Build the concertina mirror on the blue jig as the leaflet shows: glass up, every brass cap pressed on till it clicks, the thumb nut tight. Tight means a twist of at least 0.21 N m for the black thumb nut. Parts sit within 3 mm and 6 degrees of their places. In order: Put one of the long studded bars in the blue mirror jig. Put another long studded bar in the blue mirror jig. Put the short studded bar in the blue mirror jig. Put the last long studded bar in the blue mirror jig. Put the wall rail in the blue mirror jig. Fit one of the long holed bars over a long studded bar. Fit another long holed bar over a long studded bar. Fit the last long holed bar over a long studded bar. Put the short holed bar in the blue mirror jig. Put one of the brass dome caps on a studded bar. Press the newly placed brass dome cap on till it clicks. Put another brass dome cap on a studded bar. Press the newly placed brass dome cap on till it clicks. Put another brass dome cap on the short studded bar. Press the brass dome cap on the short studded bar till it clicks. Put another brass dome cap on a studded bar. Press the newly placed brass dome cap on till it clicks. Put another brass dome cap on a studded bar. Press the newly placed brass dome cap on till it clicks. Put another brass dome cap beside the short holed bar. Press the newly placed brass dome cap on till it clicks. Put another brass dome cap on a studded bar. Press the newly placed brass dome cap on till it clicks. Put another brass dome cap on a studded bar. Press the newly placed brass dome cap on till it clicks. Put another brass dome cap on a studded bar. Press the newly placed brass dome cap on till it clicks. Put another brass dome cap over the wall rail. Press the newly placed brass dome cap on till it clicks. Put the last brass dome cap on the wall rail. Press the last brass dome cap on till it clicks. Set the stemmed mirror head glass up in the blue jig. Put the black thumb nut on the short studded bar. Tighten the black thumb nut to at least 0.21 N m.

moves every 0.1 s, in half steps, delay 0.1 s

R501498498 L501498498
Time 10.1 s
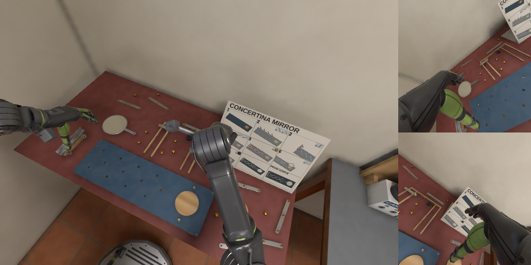C557 R520629321500600500543500590096t515488623i521606624m504606625r487607622l472604602e532624240 L409637335500600499458499409096t515512623i521394624m504394625r487393622l472396602e332625303

R501492498 L501492498
R501480496e500482500 L501480496e502482501
R499464496e500466500 L499464496e500466500
R499450496e499456502 L499450496e502456501
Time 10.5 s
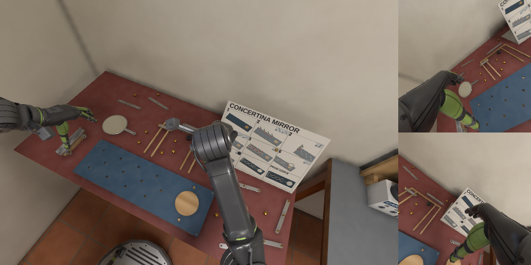C557 R520626321500600500543500590096t515488623i521606624m504606625r487607622l472604602e532623240 L410634335500600499458499409096t515512623i521394624m504394625r487393622l472396602e333624303

R501444498e497450503 L501444496e506452502
R501448498e497450501 L501446498e504452501
R499454496e499456502 L501454498e502456501
R499458496e500460500 L499456497e500458500
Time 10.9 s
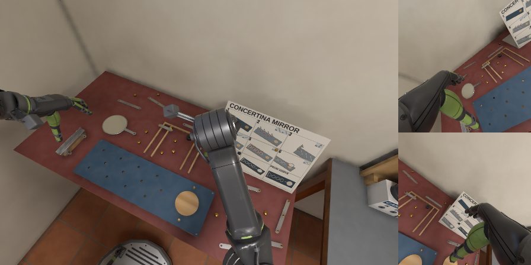C557 R520615321500600500543500590096t515488623i521606624m504606625r487607622l472604602e532612241 L410623335500600499458499409096t515512623i521394624m504394625r487393622l472396602e333613303

R501458498e499460502 L499456496e502460501
R501462496e502464501 L499462496e500462500
R499474496e504472499 L501476498e498468499
L501490498
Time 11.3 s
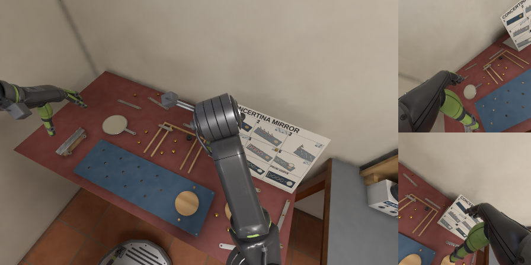C557 R520607321500600500543500590096t515488623i521606624m504606625r487607622l472604602e532603240 L409615335500600499458499409096t515512623i521394624m504394625r487393622l472396602e333605303

hold
hold
hold
hold
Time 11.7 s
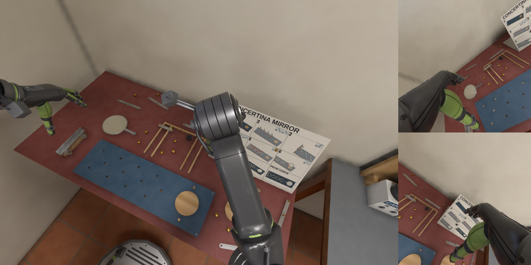C557 R520607321500600500543500590096t515488623i521606624m504606625r487607622l472604602e532602240 L409615335500600499458499409096t515512623i521394624m504394625r487393622l472396602e332603303

hold
R498498499501500503500
R493498502504500506500
R486500504507498511500e503504497
R477502505511496518500e510504489
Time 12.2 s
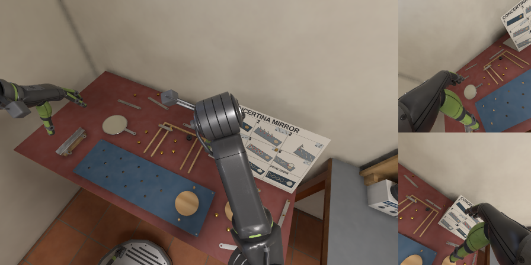C557 R519607321498600501543500590096t515488623i521606624m504606625r487607622l472604602e532602240 L409615335500600499458499409096t515512623i521394624m504394625r487393622l472396602e332603303

R470500507512498525500e510506489
R463498509515498530500e510508491
R455498508517498537500e513512487
R447494505516498546500e517516481
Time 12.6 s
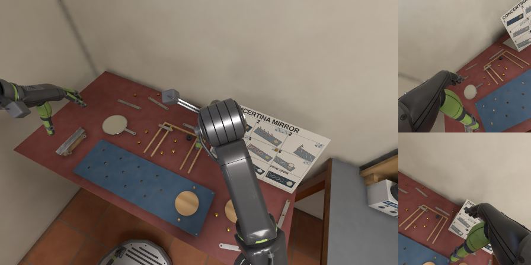C557 R512607324481598509541499591096t515488623i521606624m504606625r487607622l472604602e535603238 L409615335500600499458499409096t515512623i521394624m504394625r487393622l472396602e332603303

R442488501515498554500e518516479
R438480496515498562500e519514477
R436472491512500570500e520518473
R436460484509502579500e521518469
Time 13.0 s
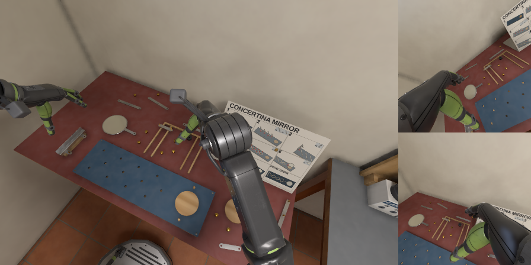C557 R498605325445582519539504592096t515488623i521606624m504606625r487607622l472604602e539606233 L409615335500600499458499409096t515512623i521394624m504394625r487393622l472396602e332603303

R442450478504504586500e522522467
R453440471497504594500e521520463
R464430469493506601500e521524463
R484424467486506607500e520524460
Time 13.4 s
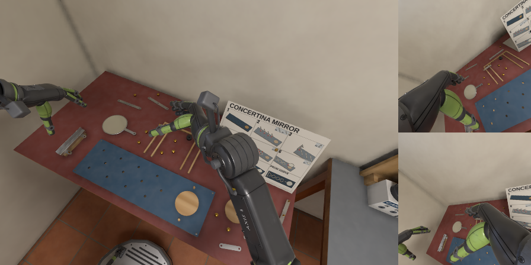C557 R484593321409534523532525591096t515488623i521606624m504606625r487607622l472604602e543610226 L410615335500600499458499409096t515512623i521394624m504394625r487393622l472396602e332603303

R505422468481506612500e519520456
R529430472472506617500e517522455
R551432475467506622500e516520455
R570440482463504627500e513518456
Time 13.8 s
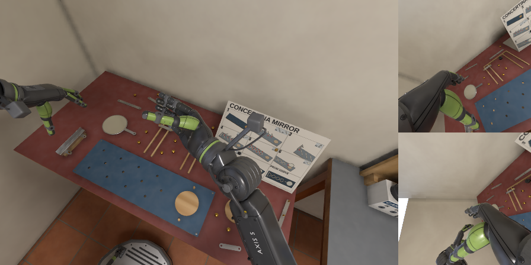C557 R484574316413460529503554584096t515488623i521606624m504606625r487607622l472604602e548614216 L410615335500600499458499409096t515512623i521394624m504394625r487393622l472396602e332603303

R582448490464502631500
R589462494460498636500
R592482498459494638500
R592514502459494638500
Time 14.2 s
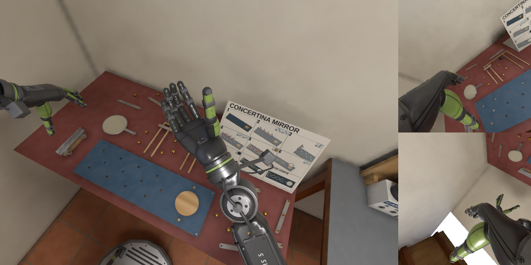C557 R504562314480416550448552567096t515488623i521606624m504606625r487607622l472604602e550618208 L410615335500600499458499409096t515512623i521394624m504394625r487393622l472396602e333603303

R586544502460494636500
R575570498459496632500
R561592494459500627500e503508480
R545606486457506620500
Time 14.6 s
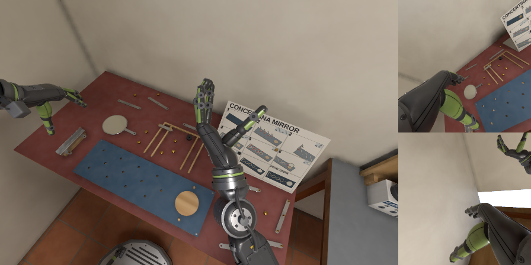C557 R525572316550454573417498555096t515488623i521606624m504606625r487607622l472604602e551622204 L410615335500600499458499409096t515512623i521394624m504394625r487393622l472396602e333603303

R527616477457510614500
R509622467457514608500
R496618456457518600500
R484614448459520589500
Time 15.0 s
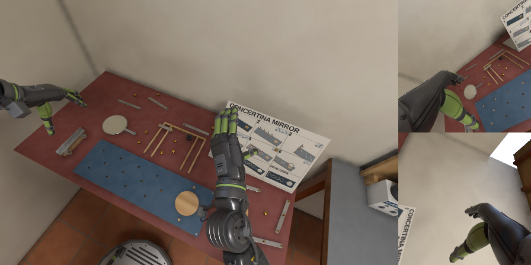C557 R533599312563531572444454569096t515488623i521606624m504606625r487607622l472604602e551623200 L410615335500600499458499409096t515512623i521394624m504394625r487393622l472396602e332603303

R478606440458524581500
R471596435459526571500
R470582433460526560500
R470570433462524550500
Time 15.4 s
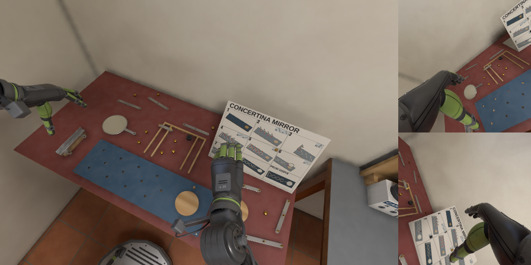C557 R528625298537581545486456589096t515488623i521606624m504606625r487607622l472604602e552625196 L410615335500600499458499409096t515512623i521394624m504394625r487393622l472396602e332603303

R470558435464522543500
R472550440467522535500
R476540445471520528500
R480530453476516521500
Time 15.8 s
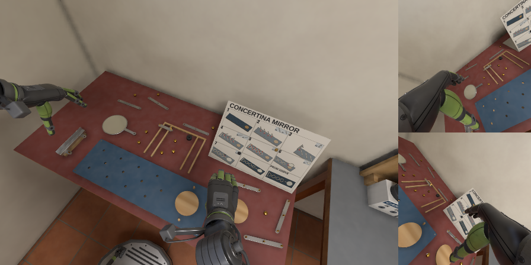C557 R520640284513598517514481597096t515488623i521606624m504606625r487607622l472604602e552625193 L410615335500600499458499409096t515512623i521394624m504394625r487393622l472396602e332603303

R486520461480512514500
R489512471486508510500
R494506481491506508500
R497502490
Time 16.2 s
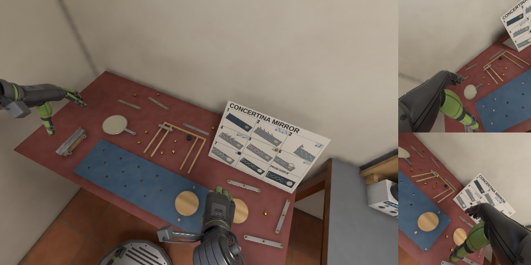C557 R517645275501600502524498597096t515488623i521606624m504606625r487607622l472604602e552625192 L410615335500600499458499409096t515512623i521394624m504394625r487393622l472396602e332603303

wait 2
R498498499
hold
R497496497
hold
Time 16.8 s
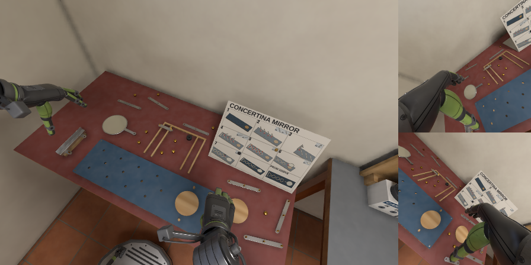C557 R516646274500600500526500597096t515488623i521606624m504606625r487607622l472604602e552625192 L410615335500600499458499409096t515512623i521394624m504394625r487393622l472396602e332603303

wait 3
Ri499500500m500490500r500497501
Ri497500500m500466493r500476499l501488505
Ri495500500m501445471r501442481l505457504
Ri495500500m502450457r502439455l507437481
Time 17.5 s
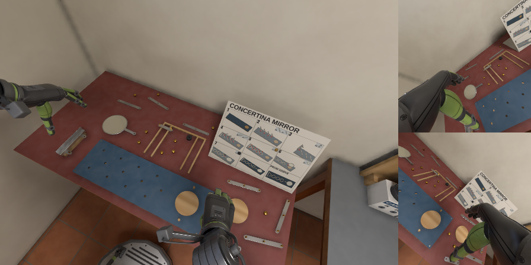C557 R516645274500600500526500597096t515488623i520606624m504594625r488601623l472602603e552625192 L410615335500600499458499409096t515512623i521394624m504394625r487393622l472396602e332603303

Rm502471460r503460449l506449455
Rm501491478l502476457
Rm501498492r501499487l500498476
Rm500500495l501500494
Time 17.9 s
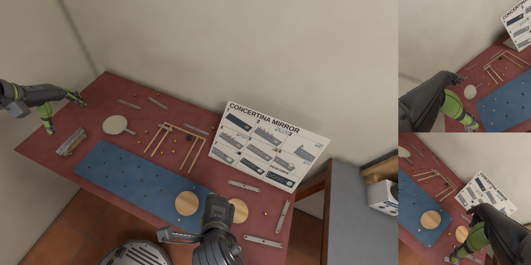C557 R516645274500600500526500597072t515488623i515605624m506544580r490540572l479538568e552625192 L410615335500600499458499409096t515512623i521394624m504394625r487393622l472396602e332603303

Rm500500496r500500496l501500496
Rt500501501i500498501
R510506497t500512501i500483499
R524516491
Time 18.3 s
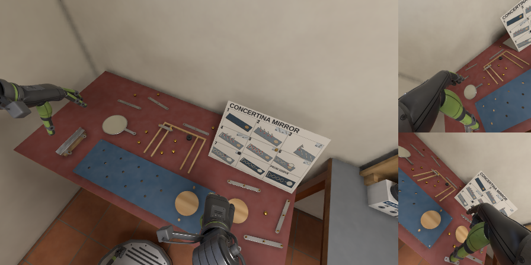C557 R516645274500600500526500597072t515488623i515605624m506544575r490540567l479539561e552625192 L410615335500600499458499409096t515512623i521394624m504394625r487393622l472396602e332603303

R543528485t500514501i500486496
R558538484i501487483
R568548481500498500500t500504498i501489485
R573552478t500506493i501490488
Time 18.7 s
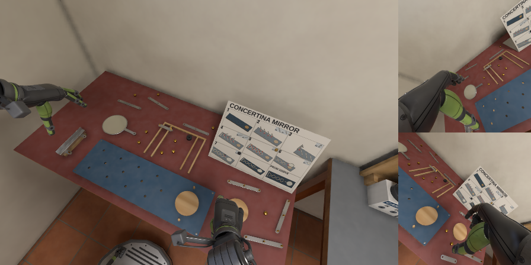C557 R525651272500600500526500597046t515503625i515584619m506544574r490540566l479539560e551625182 L410615335500600499458499409096t515512623i521394624m504394625r487393622l472396602e332603303

R577554478t501510486i501491497
R577554478t500511483i500494499
R577554480500498500500t500510487i500495500
R577552480t500509494i500497500
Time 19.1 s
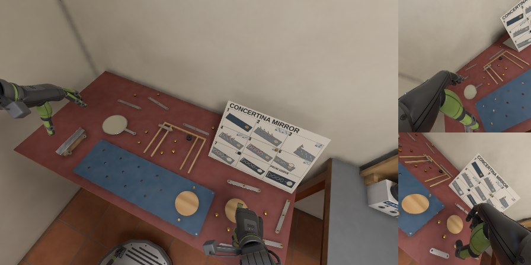C557 R542663267500600500525501597029t516514613i517571608m506544574r490540566l479539560e549623169 L410615335500600499458499409096t515512623i521394624m504394625r487393622l472396602e332603303

R577552480t501510498
R575554479503500499500t500504499i501493498m500500499r500501499l500501499
R575556479503498499500t501501500i500499500m500499500r500501500
R575556479t501501500m500500501
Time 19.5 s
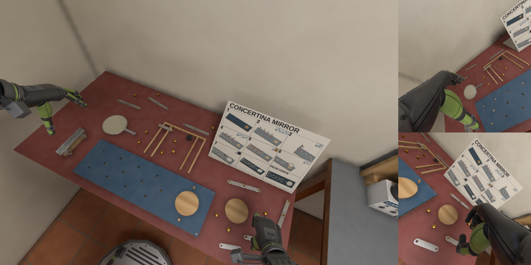C557 R558675264500600500523500597017t516524606i517567607m506544574r490540566l479539560e548622165 L410615335500600499458499409096t515512623i521394624m504394625r487393622l472396602e332603303

R565562482t500501500i500499500m500500501
R556572485t501510497i502490496m500500498r500500498l500500499
R540574488t500502500i500501500m500500499r500499500l500499501
R522570493500498500500
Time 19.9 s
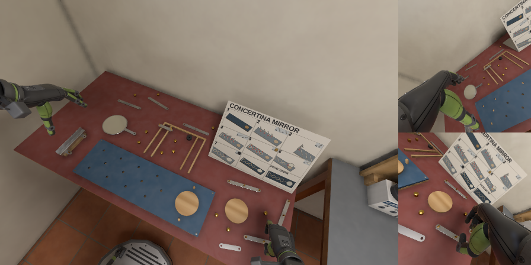C557 R573690260500600500523500597013t517526606i518564607m506543574r490541566l479540559e548624166 L410615335500600499458499409096t515512623i521394624m504394625r487393622l472396602e332603303

R510556495m500500501r500500501
R501544496501500498500
R497528497
hold
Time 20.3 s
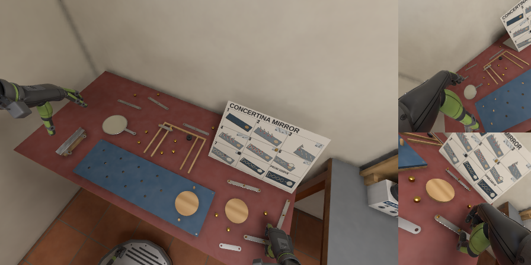C557 R577703259500600500522500598014t517527606i517568607m506543574r490540566l479539560e548629169 L410615335499600499458499409096t515512623i521394624m504394625r487393622l472396602e332603303

hold
R498496499
hold
R500500500
R502510501
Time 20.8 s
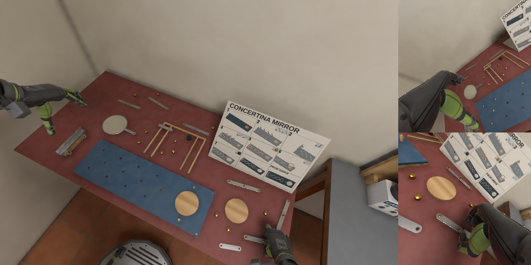C557 R577705259500600500522500598014t517527606i517568608m506543574r490540566l479539560e548629169 L410615335499600499458499409096t515512623i521394624m504394625r487393622l472396602e332603303

R503520499
R501524498
R500522500
R498516499
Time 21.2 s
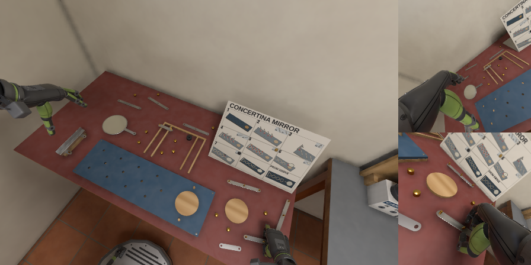C557 R578709259500600500522500598014t517527606i517568608m506543574r490540566l479539560e548631171 L410615335499600499458499409096t515512623i521394624m504394625r487393622l472396602e332603303

R497512497
R497506497
R498504499t500505500i500496501
hold
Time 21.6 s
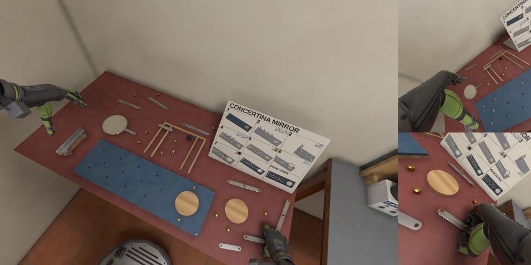C557 R578711259500600500522500598014t517527606i517568607m506543574r490540566l479539560e548632171 L410615335500600499458499409096t515512623i521394624m504394625r487393622l472396602e332603303

R497502497i500496501
R497502497t500499500i500495500
Rt500496500
R497500497i500495500
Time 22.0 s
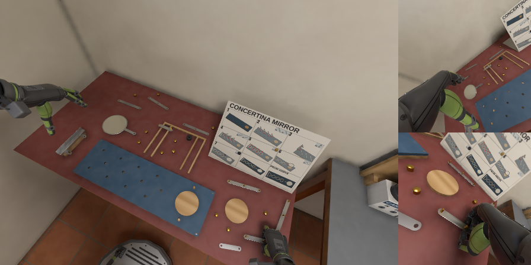C557 R578711259500600501522499598008t517530606i518563607m506543574r490540566l479539560e548633171 L410615335500600499458499409096t515512623i521394624m504394625r487393622l472396602e332603303

Ri500496501
Ri500496500
Ri500496500
Ri500495500
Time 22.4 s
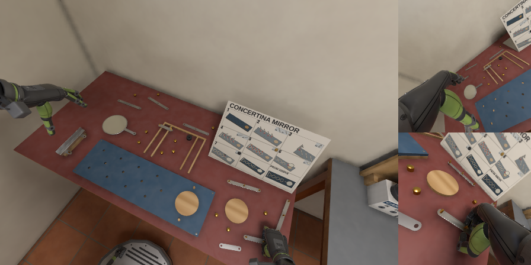C557 R578711259500600500522500598009t517527606i518559608m506543574r490540566l479539560e548632171 L410615335499600499458499409096t515512623i521394624m504394625r487393622l472396602e332603303

Ri500496500
Ri500498500
Rt500503499i500499499r500500499l500500499
Rt500504499i500499499m500500497r500500497l501500497
Ri501498499
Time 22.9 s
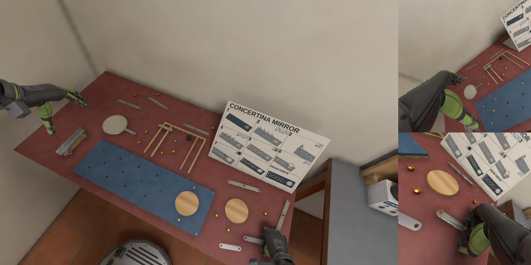C557 R578711259500600500522500598007t517528606i519556607m506543574r490540566l479539559e548632171 L410615335499600499458499409096t515512623i521394624m504394625r487393622l472396602e332603303

Rm500500497r500500497
Rm500500497r500500497l500500498
Ri500497499m500500497l500500498
Rm500500497r499501498l500501498
R498496499
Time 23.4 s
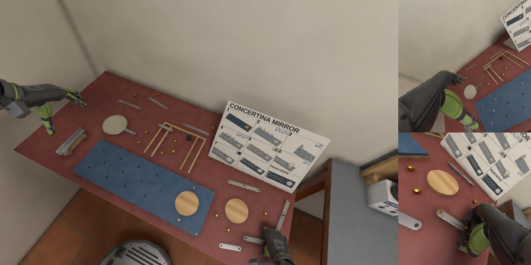C557 R578711259500600500522500598006t517529606i519557607m506543569r491540561l479539556e548632171 L410615335499600499458499409096t515512623i521394624m504394625r487393622l472396602e332603303

R498490499m500501498r499501498l500501499
R498480499
R498464499
R498446499500498500500
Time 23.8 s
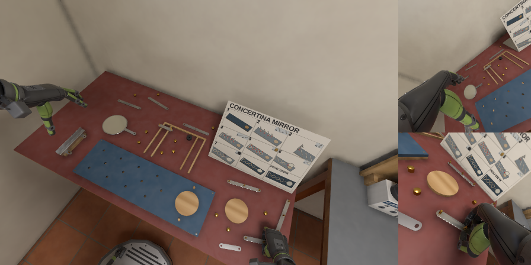C557 R578710259500600500522500598006t517529606i519557608m506544567r490541560l479540554e548632171 L410615335499600499458499409096t515512623i521394624m504394625r487393622l472396602e332603303

R490426503500492500500
R478416509500484500500
R456426519500474500500
R437444529500466500500
